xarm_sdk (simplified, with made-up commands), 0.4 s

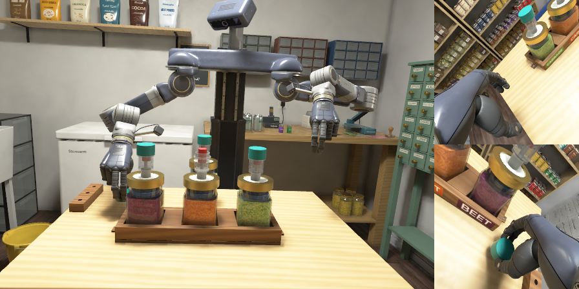R 471 -342 878, 1 0 -100, 100 0 1, 36, tips 16 20 124, 24 71 125, 7 71 125, -10 43 56, -22 42 51. L 419 220 1023, 0 0 -100, -97 26 0, 70, tips 15 -4 124, 24 -89 126, 7 -89 125, -10 -40 66, -22 -39 59. Base. Camera 1277 -132 1187, -98 6 -19, 5 100 5
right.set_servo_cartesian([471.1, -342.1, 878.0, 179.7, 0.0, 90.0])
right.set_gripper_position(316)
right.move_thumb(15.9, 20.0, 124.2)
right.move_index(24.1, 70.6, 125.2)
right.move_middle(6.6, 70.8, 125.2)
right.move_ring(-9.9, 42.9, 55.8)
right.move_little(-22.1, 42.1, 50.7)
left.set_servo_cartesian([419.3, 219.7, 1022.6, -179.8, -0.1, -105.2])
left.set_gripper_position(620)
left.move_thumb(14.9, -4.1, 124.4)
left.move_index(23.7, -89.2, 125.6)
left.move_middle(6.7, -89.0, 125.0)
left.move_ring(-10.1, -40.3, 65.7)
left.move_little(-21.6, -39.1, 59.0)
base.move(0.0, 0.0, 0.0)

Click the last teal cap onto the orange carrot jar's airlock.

right.set_servo_cartesian([462.9, -274.9, 942.0, 179.8, 0.0, 90.0])
right.set_gripper_position(185)
right.move_thumb(18.0, 41.2, 119.1)
right.move_index(22.9, 60.1, 123.2)
right.move_middle(6.3, 60.5, 122.0)
right.move_ring(-10.0, 42.3, 56.1)
right.move_little(-21.7, 42.1, 50.6)
left.set_servo_cartesian([419.3, 220.0, 1022.5, -179.7, 0.0, -105.2])
left.move_thumb(14.9, -4.0, 124.4)
left.move_index(23.6, -89.4, 125.6)
left.move_middle(6.6, -89.2, 125.0)
left.move_ring(-10.2, -40.2, 65.7)
left.move_little(-21.1, -39.1, 58.4)
base.move(-0.1, 0.0, 0.0)
